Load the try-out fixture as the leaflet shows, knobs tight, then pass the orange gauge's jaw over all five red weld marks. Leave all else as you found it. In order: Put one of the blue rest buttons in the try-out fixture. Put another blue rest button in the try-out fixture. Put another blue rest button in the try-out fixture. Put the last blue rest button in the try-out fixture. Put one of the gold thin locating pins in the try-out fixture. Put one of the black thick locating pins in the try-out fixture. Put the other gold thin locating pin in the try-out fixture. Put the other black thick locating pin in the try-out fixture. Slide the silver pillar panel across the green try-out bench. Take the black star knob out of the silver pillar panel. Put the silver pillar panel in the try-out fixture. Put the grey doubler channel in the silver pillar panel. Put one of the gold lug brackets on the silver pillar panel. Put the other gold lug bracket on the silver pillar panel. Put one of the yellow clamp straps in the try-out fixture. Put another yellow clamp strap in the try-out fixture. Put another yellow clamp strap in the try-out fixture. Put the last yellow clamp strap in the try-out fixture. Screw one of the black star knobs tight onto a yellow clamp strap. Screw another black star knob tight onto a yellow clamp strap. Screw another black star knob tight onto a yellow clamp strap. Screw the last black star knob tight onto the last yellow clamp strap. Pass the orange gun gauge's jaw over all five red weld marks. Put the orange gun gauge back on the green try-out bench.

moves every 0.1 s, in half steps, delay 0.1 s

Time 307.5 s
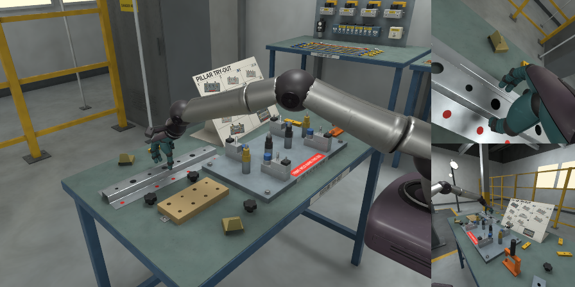C527 R451645500500600500433500574052t515515624i523582626m507582625r490540565l478539559e545564440

R504530500t500503500i500495500m500495500r500500501l500500501
Rt500503500i501495500m500495500
Rt499497500i501495500m500496501
Ri500499500m500495500
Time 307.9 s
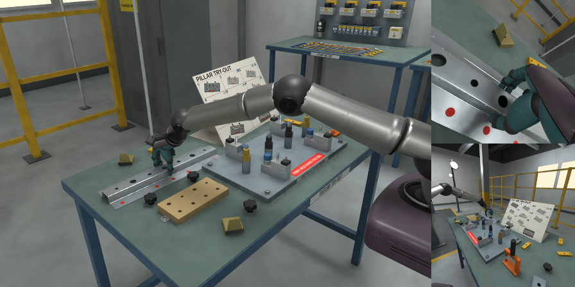C527 R451649500500600500433500574044t515517624i524576626m507577625r490540566l478539559e544566440

Rt500509499i499496499m500497499l501500499
Rt502522496i499490498m499492497r500500497l501500497
Rt503532491i499484496m499486495
Rr500500497l501500497
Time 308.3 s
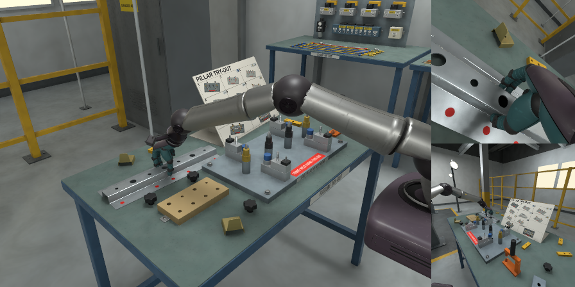C527 R451649500500600500433500574040t515520624i524575625m506575625r490540563l479539557e544566440

Rt503530491i498483496m500484495r500500497l501501497
hold
Rr500500497l500500498
Rr500501497l500500498
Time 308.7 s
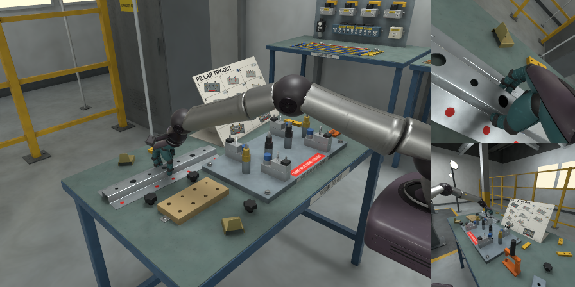C527 R451649500500600500433500574040t515520624i524575625m507575625r490540560l479540554e544566440

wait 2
R503496499r500501498l500501499
R503488499
R503464499
R504430500t502530491r500501499l500501499
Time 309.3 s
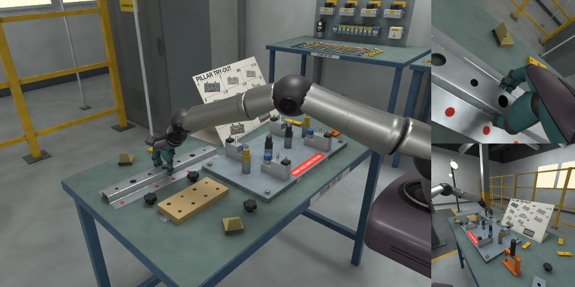C527 R451649500500600500433500574040t515520624i524575625m507575625r490541557l478541552e544566440

R508380502
R512340502
R526344503t502516494i499490498m499491498r499501499
R533356507t501507498i500493499m500494500
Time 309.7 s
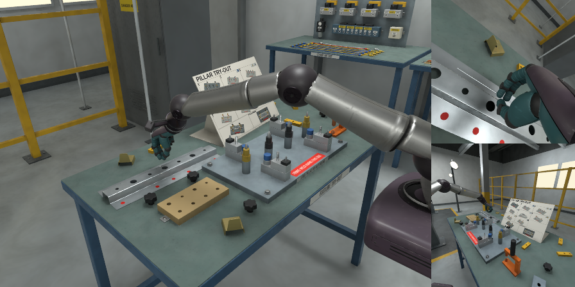C527 R452632500500600500433500574000t517548616i522559622m506560620r490542556l478542551e549555439

R536388506t498484508i502505503m500504505r500498510l501497509
R529430505t498485508i502504503m501504505
Rt498489506i501502502m500501503
Rt500500502i500498501m500497501
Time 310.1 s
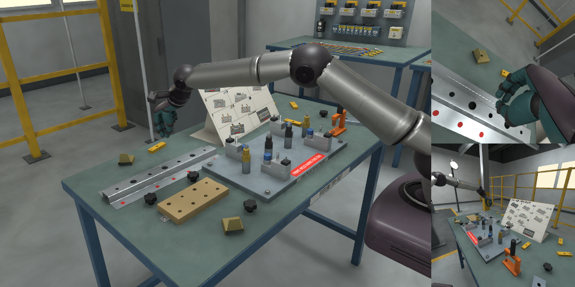C527 R456615501500600500433500574010t515536623i524562625m506561625r490540565l479539559e553547439

Rt500504500i500496500m500496500
Rt500505500i500496500m500496500
R503498499t500505500i500496500m500495500
Ri500496500m500495500
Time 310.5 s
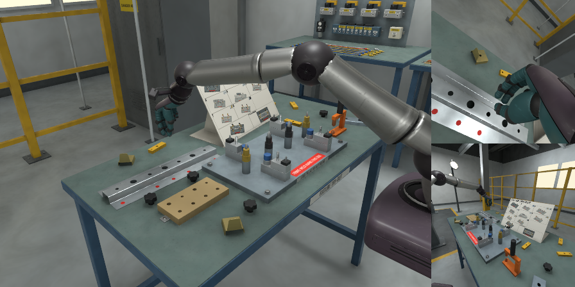C527 R457614501500600500433500574002t515540624i524557625m506556625r490540566l479539560e553547439

R501508498t500487500i500509500m500511500
R496528498t500477500i500521500m500520500
R489556496t500469500i501528500m500531500
R481588494t500477500i500521500
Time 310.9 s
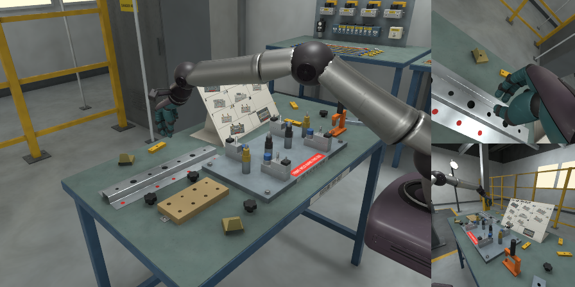C527 R456617501500600500433500574029t515525625i524570626m506569625r490540566l479539560e552549439

R476604494
R476602494
R482580495
R491550495
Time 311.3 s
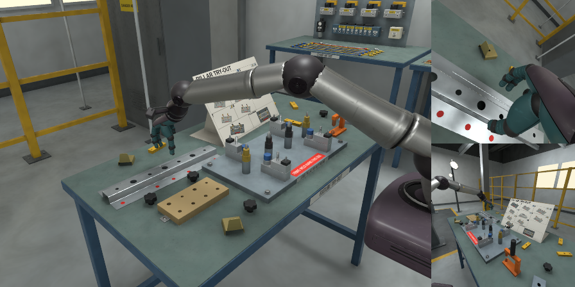C527 R452632500500600500433500574064t515507625i524586625m506586625r490540566l479539560e547558439

hold
hold
hold
hold
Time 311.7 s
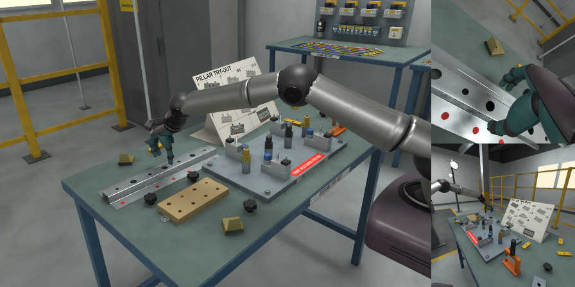C527 R451637499500600500433500574064t515507625i524586625m506586625r490540566l479539560e546560439

R504522502t500503500i500497500m500497500
R504546502t500504500i500498500m500498500l500501499
R504566502t501511499i499494500m500495499r500500498l500501498
R503568499t500503500i500498500m500498500r500499500l500501500
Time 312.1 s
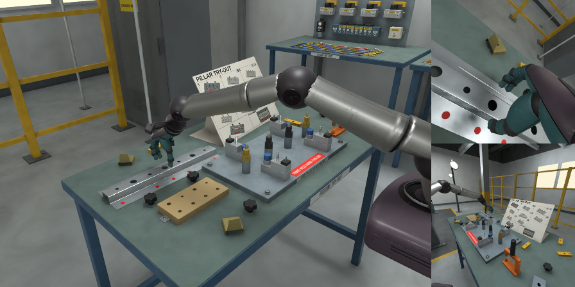C527 R451642500500600500433500574056t515512625i524583625m506583625r490540566l479539559e545563440

R503550499t500512499i499493500m500493499r500500499l500500499
R503530499t499503500i500495500m500495500r500500501l500500501
Rt500503500i500495500m500496500
Rt500497500i501495500m500496501
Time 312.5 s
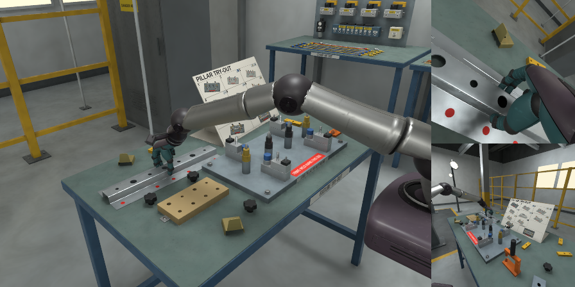C527 R451649500500600500433500574044t515518624i523577625m506577625r490540566l478539559e544566440

Ri500495500m500496501
Ri500501500m500495500
Rt501512499i499495499m500496499r500500499l501500499
R505500498t502524496i499489498m500491497r500500497l500500497
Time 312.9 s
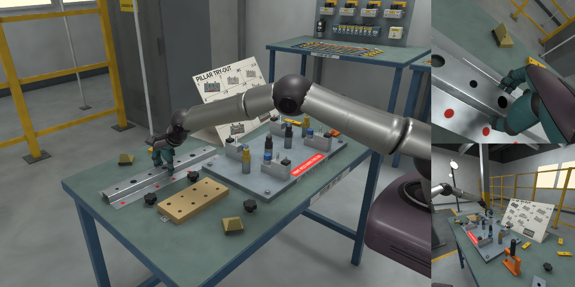C527 R451649500500600500433500574043t515517624i524575625m506575626r490540566l479540559e544566440

Rt502532491i499484496m499486495l501500497
R503500499r500500497
Rt502531491i498482496m499483495r500500497l501501498
Rl500500498
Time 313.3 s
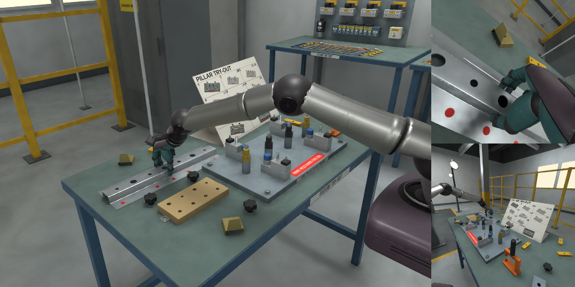C527 R451649500500600500433500574040t515519624i524574625m506574625r490540561l479540556e544566440

Rr500500497l500500498
Rl500500498
Rr500501497l500501498
R504496500
R504490500r500501498l500501498
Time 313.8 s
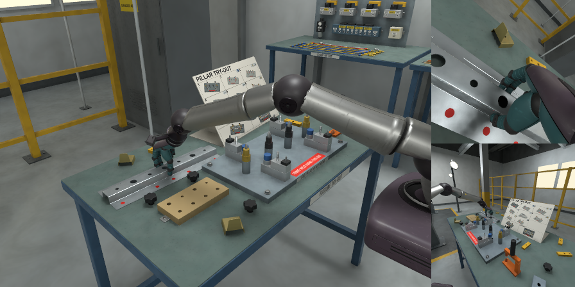C527 R451649500500600500433500574040t515519624i523574625m506574625r490541558l479541553e544566440

R504464500
R504430500
R509380500r499501499l500501499
R512338502501498503500
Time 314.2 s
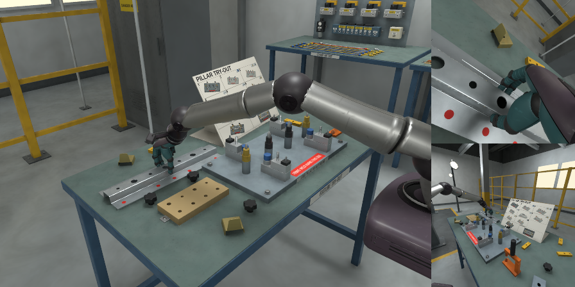C527 R451642500500600500433500574013t516536621i522563623m506564623r490541557l478542551e546561440

R526342503t502519493i499489498m500490497r500502499
R531358506t501508498i500493499m500494499
R536390506t498485508i502504503m501504505r500498510l501497509
R528430504t498486508i501503503m501504505
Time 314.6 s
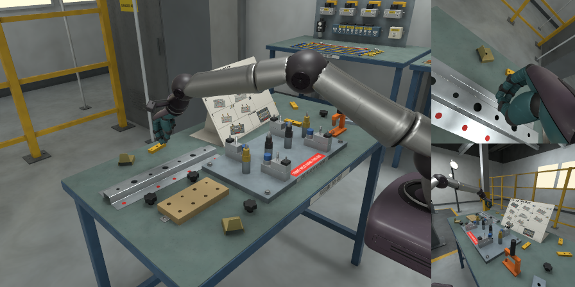C527 R455618501500600500433500574000t516547619i523558623m506556622r490542558l478541553e552549439

Rt499491505i501501502m500501503
Rt500502502i500497501m500497501
Rt500505500i500495500m500495500
R503498499t500501500i500498500m500501500
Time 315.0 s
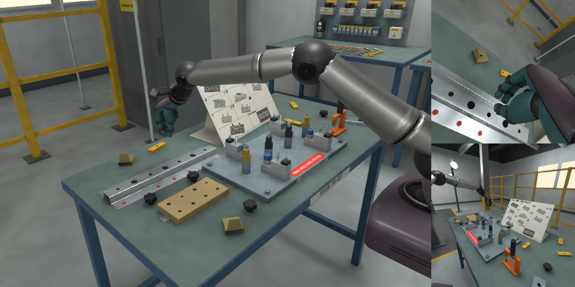C527 R457615501500600500432500574002t515539625i524557626m506556625r490540566l479539560e554547439

R501514498t500483500i500513500m500515500
R495538497t500474500i500525500m500523500
R487572495t500471500m500525500
R478598495i500517499m500517500
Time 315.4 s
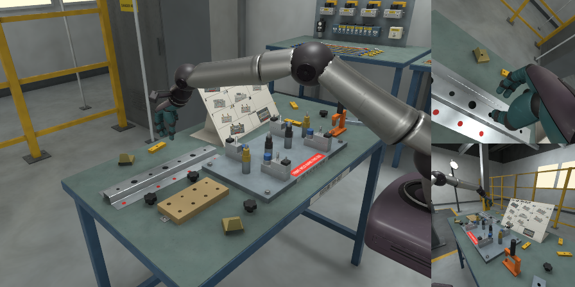C527 R456619501500600500433500574046t515517625i524578626m506578625r490540566l479539560e552549439

R479606493
R481596494
R487566495
R495536497
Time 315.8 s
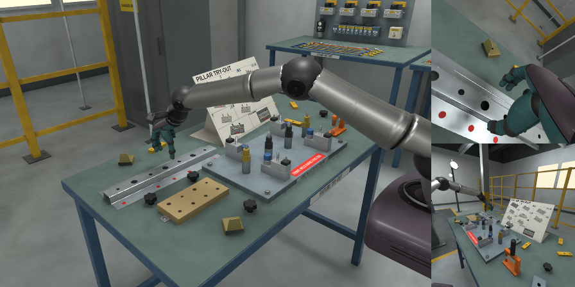C527 R452635500500600500433500574064t515507625i524586625m506586625r490540566l479539560e547558439

hold
hold
hold
R503524499500498500500t500502500i500497500m500498500
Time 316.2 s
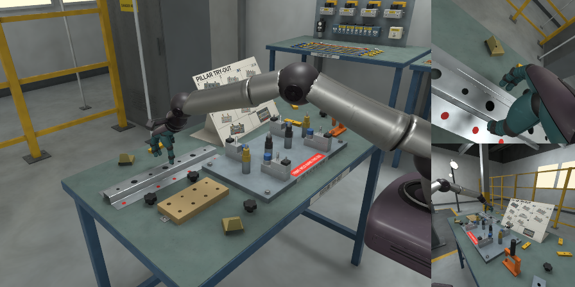C527 R452637500500600500432500574064t515507625i524586625m506586625r490540566l479539560e547559439

R500548500t500503500
R502566501t501511499i499494500m500494499r500500498l500500498
R502568501t500504500i500495500m500495500r501500500l500499500
R503550499t500504500i500495500m500495500r500500501l500500501
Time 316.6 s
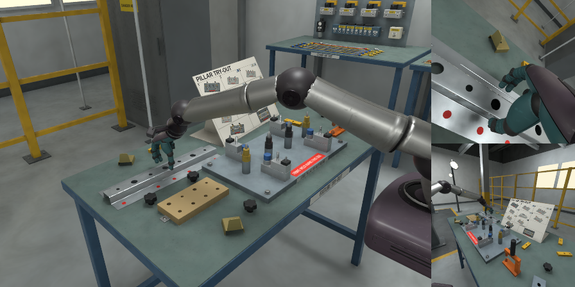C527 R451645500500600500432500573051t516514624i523580625m506581625r490540565l479539559e545563440

R503532499t499503500i500495500m500496500r500500501l500500501
Ri500495500m500495500
Rt500504500i500496500m500495500
Rt500504500i500501500m500495500
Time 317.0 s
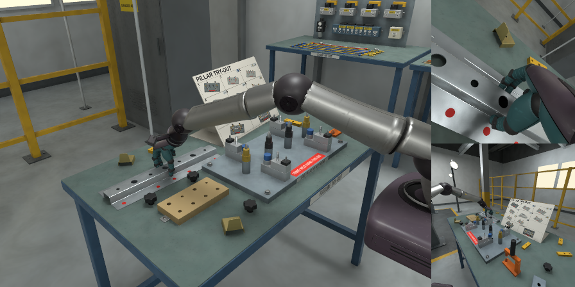C527 R451649500500600500432500573044t515517625i524575625m506576625r490540566l478539560e545565440

Rt501500500i500500501m500499500
Rt501512498i500494499m500495498r500500499l501500498
Rt502524495i499488498m500489497r500500497l501500497
Rt502531491i499484496m499485495
Rr500500497l501500497
Rt502531491i498484497m499484496r500500497
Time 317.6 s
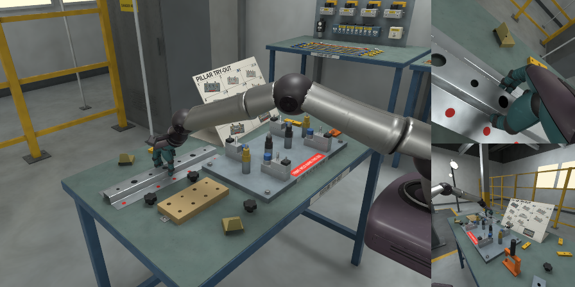C527 R451649500500600500432500573040t515519624i524574625m506574625r490540563l479539557e545565440

Rr500500497l501500498
Rr500500497l500500498
hold
R504498500i499484496m500484495r500501497l500500498
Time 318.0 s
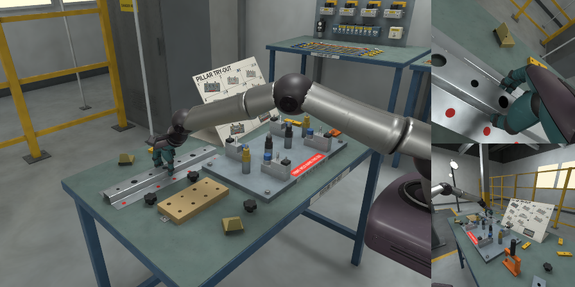C527 R451649500500600500432500573040t515519624i523574626m506574625r490540559l479539554e545565440

R504496500
R504488500
R504464500r499501499l500501499
R505430498
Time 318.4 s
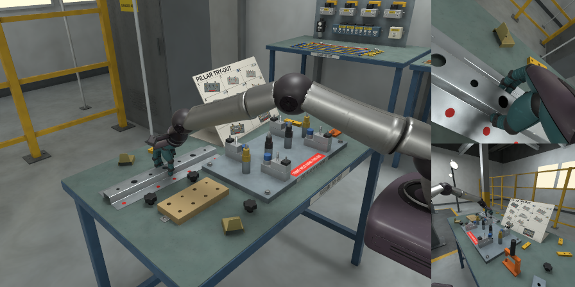C527 R452649500501600500432501573040t515519624i524574625m507574625r490541557l479540552e545565440

R507380499501500503500
R512340502r500501499l500501499
R524344502t502517494i499490498m499490497
R531358506t501507498i499492499m500493499r500501499l500501499
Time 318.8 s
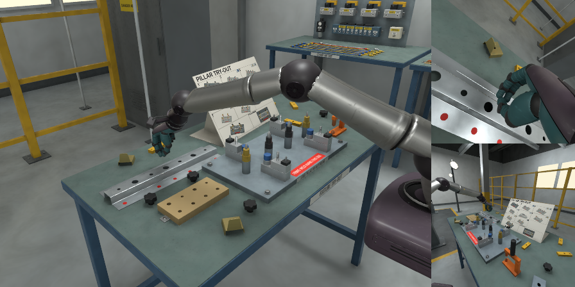C527 R453629500499600500432499573000t517549616i522558622m506557620r490542556l478541551e549554439

R536388506t498484508i501505503m501504505r500498510l501498508
Rt498485508i501503503m501504505r500498510
R517468502t498490506i501501502m500501503
Rt500501502i501497501m500497501l500500502
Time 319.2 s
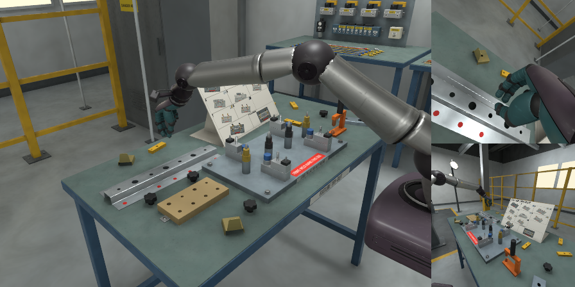C527 R457615501500600500432500573009t515536624i523561625m507559625r490540566l479539559e554547439

Rt500505500i500495500m500495500
Rt500505500i500495500m500495500
R503504499t500490500i500507500m500509500
R498526499t500477500i500521500m500520500
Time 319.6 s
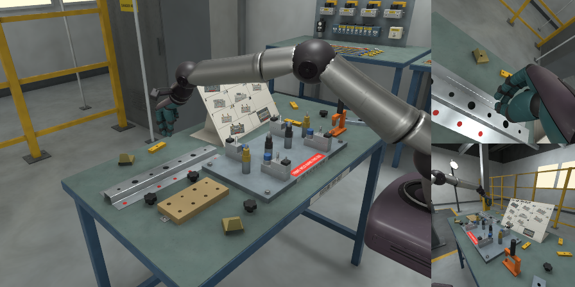C527 R457615501500600500432500573003t515538625i524557626m506556625r490540566l479539559e554546439

R490554497t500471500i500528500m500526500
R484586496t500477499i500521499m500519500
R480602496t500487500m500513500
R481600494t500495500i500504500
